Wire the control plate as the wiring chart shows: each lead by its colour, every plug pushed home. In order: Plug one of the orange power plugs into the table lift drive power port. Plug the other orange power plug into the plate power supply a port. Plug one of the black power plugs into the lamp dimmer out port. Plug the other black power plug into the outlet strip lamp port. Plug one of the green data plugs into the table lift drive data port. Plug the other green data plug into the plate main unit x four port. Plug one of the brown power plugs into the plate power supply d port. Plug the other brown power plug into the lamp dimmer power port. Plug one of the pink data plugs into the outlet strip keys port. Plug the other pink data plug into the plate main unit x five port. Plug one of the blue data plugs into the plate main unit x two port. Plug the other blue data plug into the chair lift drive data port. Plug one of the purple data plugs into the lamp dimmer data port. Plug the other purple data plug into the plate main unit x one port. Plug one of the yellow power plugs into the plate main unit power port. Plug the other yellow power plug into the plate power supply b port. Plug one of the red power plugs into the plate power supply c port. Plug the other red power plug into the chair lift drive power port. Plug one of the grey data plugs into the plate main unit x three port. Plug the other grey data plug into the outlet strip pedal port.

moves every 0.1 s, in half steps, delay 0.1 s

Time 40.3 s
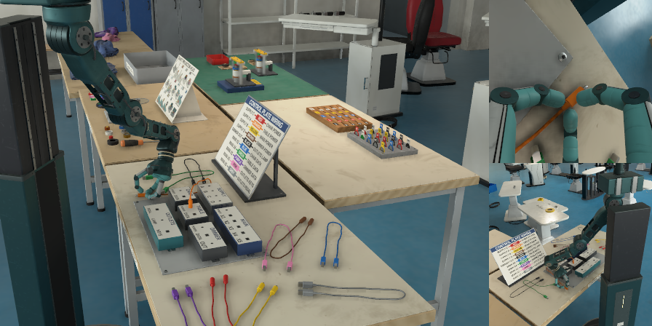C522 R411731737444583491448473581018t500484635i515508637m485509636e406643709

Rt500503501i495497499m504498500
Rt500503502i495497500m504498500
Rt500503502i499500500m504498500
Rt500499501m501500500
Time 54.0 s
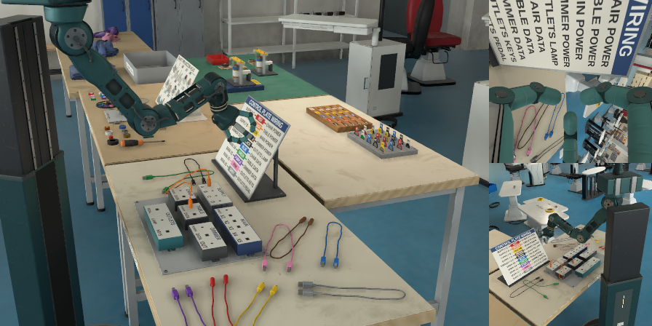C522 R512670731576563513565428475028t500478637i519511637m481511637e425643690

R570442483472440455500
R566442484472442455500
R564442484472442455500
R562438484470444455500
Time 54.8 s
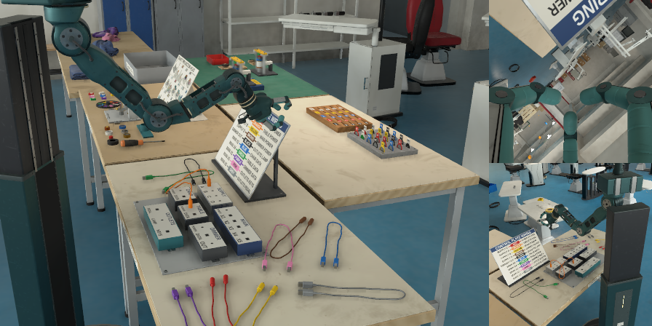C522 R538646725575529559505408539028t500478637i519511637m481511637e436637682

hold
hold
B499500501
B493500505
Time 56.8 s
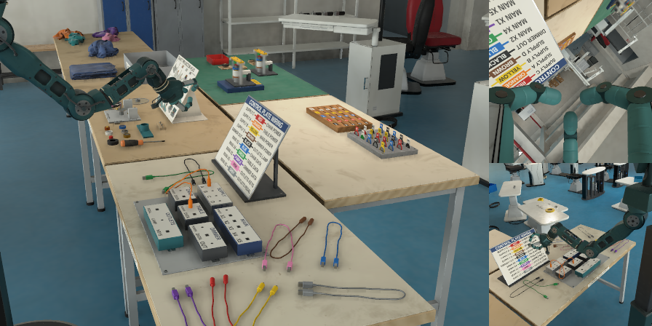C522 R454646780555529578492408539028t500478637i519511637m481511637e370637709

B538503549
B547504558
B555505567
R504504503 B560505571
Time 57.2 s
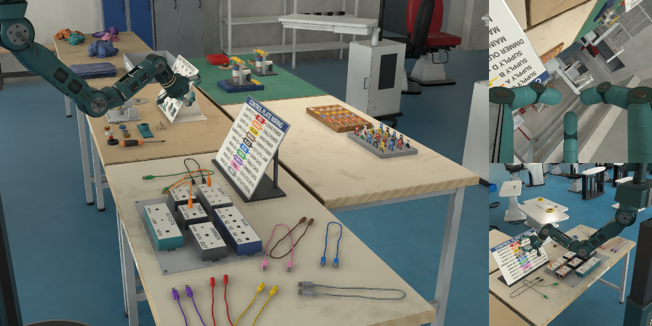C522 R454646802544529585487408538028t500478637i519511637m481511637e380637720

B562505574
R501502504 B563505575
R496500502500498500500 B561505573
B558505568
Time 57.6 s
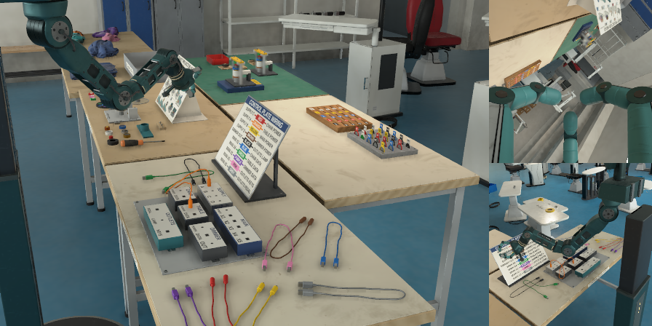C522 R449646836524529593480408534028t500478637i519511637m481511637e394637740

B551504561
R498498498 B543503550
B533502539
R497496494 B523502526
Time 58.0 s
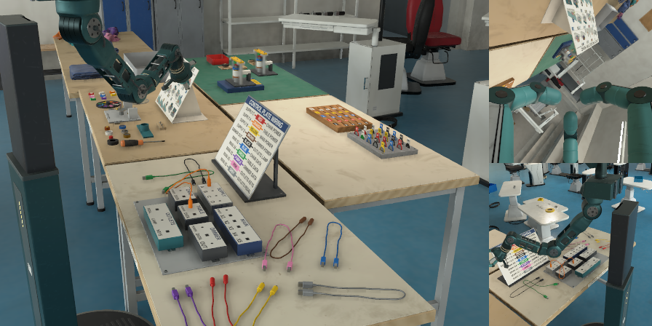C522 R439647865506529595474408530028t500478637i519511637m481511637e403637759

B511501511
R499496494500502500500
hold
hold
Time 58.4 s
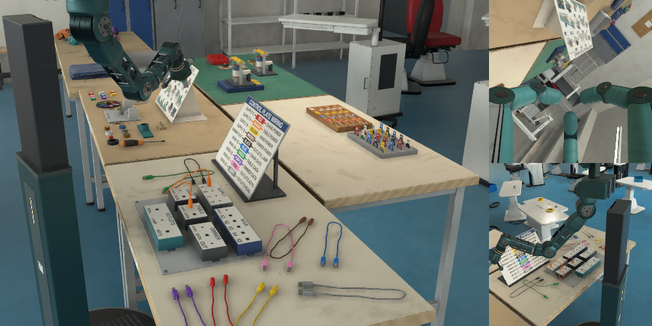C522 R437647872502529596472408529028t500478637i519511637m481511637e406637765

hold
hold
hold
R500500500
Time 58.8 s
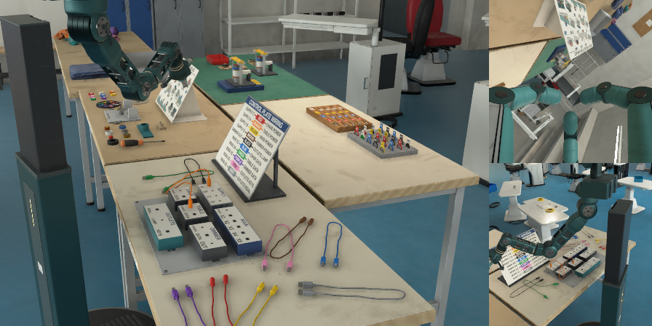C522 R436646871502529596472408529028t500478637i519511637m481511637e405637765

hold
hold
hold
R504518483491490495500 B500500500
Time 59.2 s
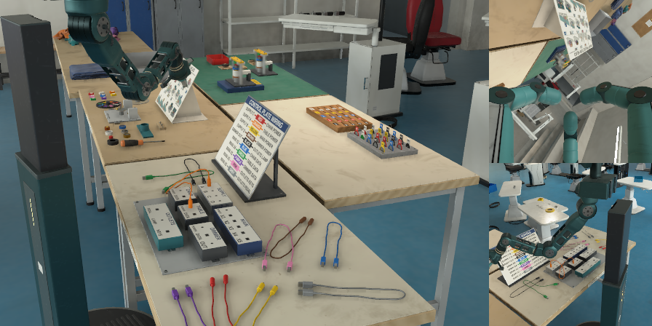C522 R436646871502529596472408529028t500478637i519511637m481511637e405637765

R506538465482478488500
R509556444476468483500
R509564430471460481500
R510574416467452478500
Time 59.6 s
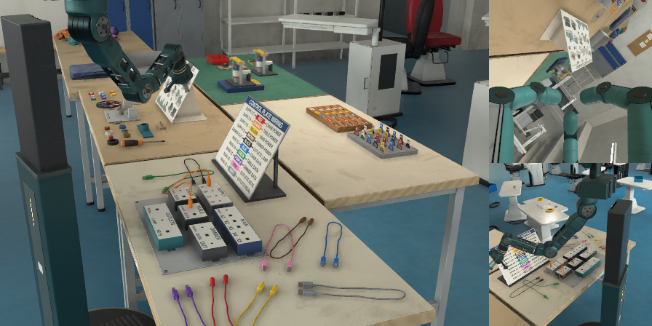C522 R437653865492540591462414534028t500478637i519511637m481511637e407638762

R509580408463448476500
R510584404461446477500
R510582402461444479500
R510582400461442479500
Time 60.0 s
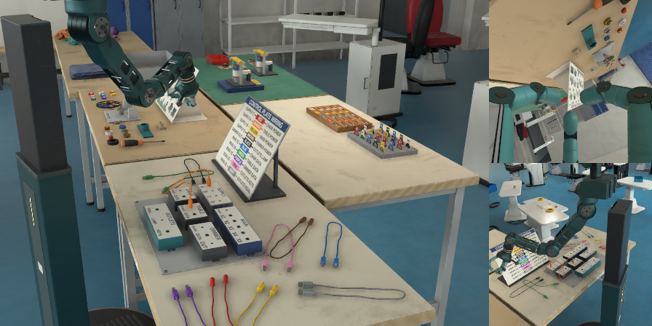C522 R438670845470564571436431535028t500478637i519511637m481511637e410640757

R510580400461442479500
R511578400461444479500
R513578400459442479500
R515578399459442479500
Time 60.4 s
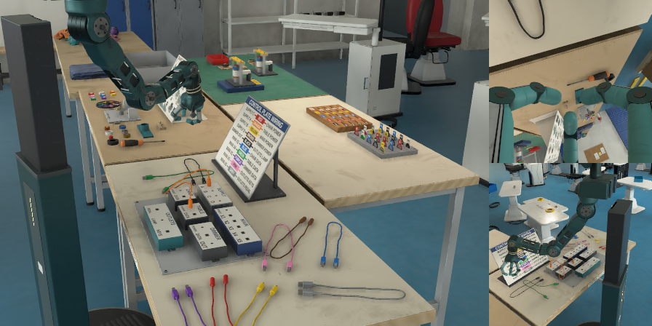C522 R440688823459584535415451520028t500478637i519511637m481511637e411642753

R517576399459440479500
R519574399457440481500
R526574400457438481500
R534570405457438481500
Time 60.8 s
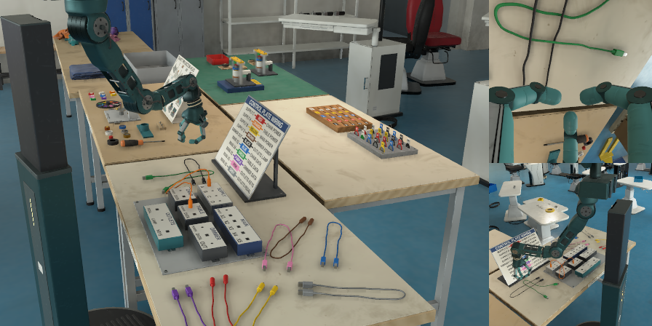C522 R444705801466594491406466493028t500478637i519511637m481511637e409645750

R541568408459438481500
R550560419464442482500
R554552433468446484500
R556538453476456487500
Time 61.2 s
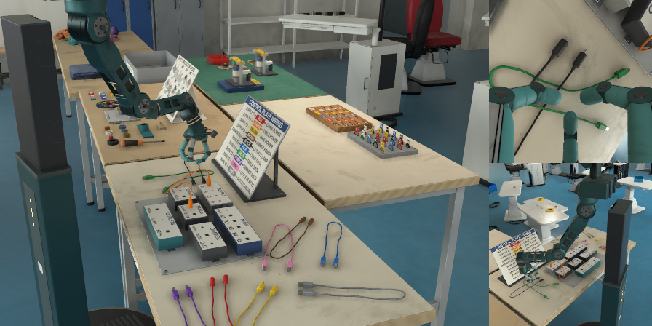C522 R454719780491588454412471462028t500478637i519511637m481511637e407647747

R548528468485468490500
R530514484
R511504495500494498500
R502500502
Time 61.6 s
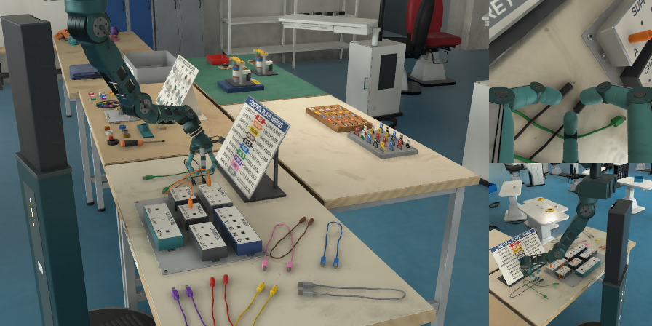C522 R464725772509582443421471446028t500478637i519511637m481511637e408647747

hold
hold
R496514501500496500500
R496528501500490498500
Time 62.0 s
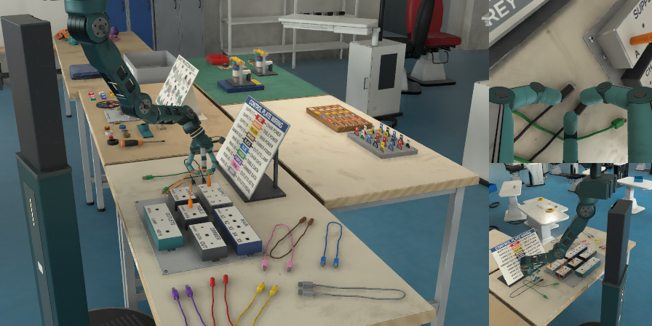C522 R464725773510582443422471445028t500478637i519511637m481511637e408647747

R496530501
R498522500
R500518500
R500518500t500503500i497499500m503498500
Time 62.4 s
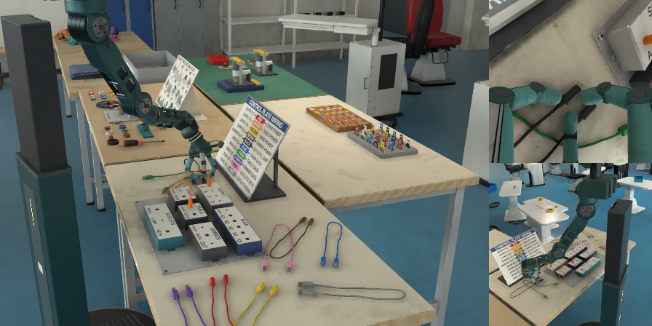C522 R464730773513582444424472441028t500478637i519511637m481511637e408646748

R500512500t500505500i496497500m504497500
hold
R502510498t500504500i495497500m504498500
Rt500504500i495497500m504498500
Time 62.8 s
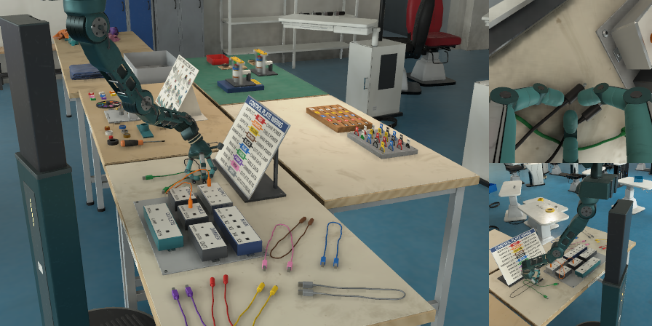C522 R463731773512582444425471441020t500482637i516509637m483510636e410645749

R504508498500500498500t500504500
Rt500504500i495497500m504498500
Rt500504500i500500499m504498500
Rt500500499m504498500
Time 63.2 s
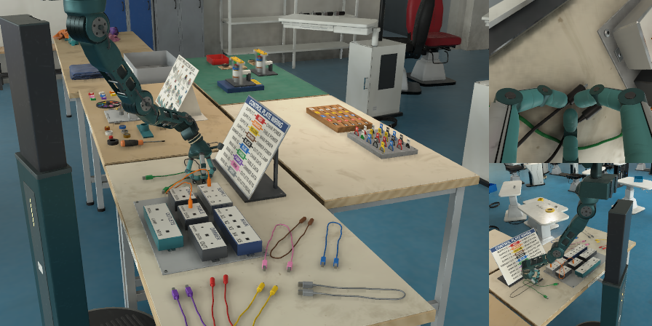C522 R463731773512583445425471440013t500487637i512507637m485509637e409645749

Ri501500500m504498500
Rt500498500m504498500
Rm504498500
Rm504497499
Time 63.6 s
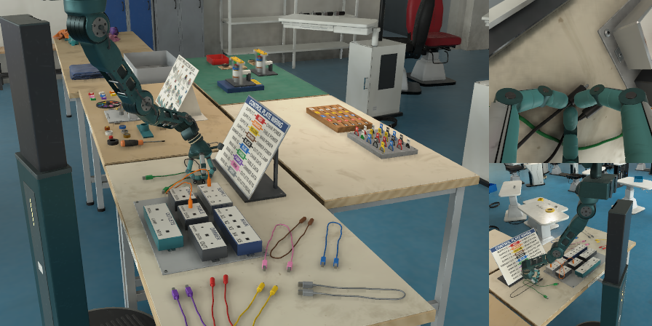C522 R463732773512582445425472441011t500487636i513507636m488507637e409645749

Rm505497500
Rt500501499i499500499m501499499
Rt500504498i496497498m504498497
Ri495497497m504498496
